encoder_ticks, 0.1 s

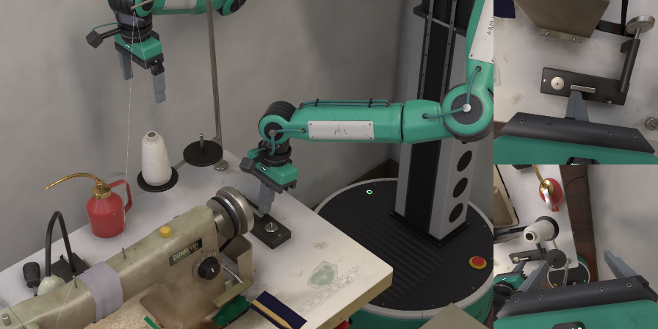R joints 42 13 -22 81 26 -116 21, 670 -217 1026, 0 0 -100, 0 -100 0, 110. L joints 40 19 -71 80 34 -74 58, 582 65 807, 21 -1 -98, 0 -100 1, 0. Torso joints 814. Camera 1431 1064 1999, -49 -60 -63, -76 65 -4
2521,2193,1798,2969,2348,733,2288,110,2500,2264,1244,2958,2432,1203,2713,0,814

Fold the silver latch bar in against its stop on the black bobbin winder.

2520,2194,1798,2972,2348,732,2289,110,2496,2283,1245,3022,2421,1163,2739,40,814
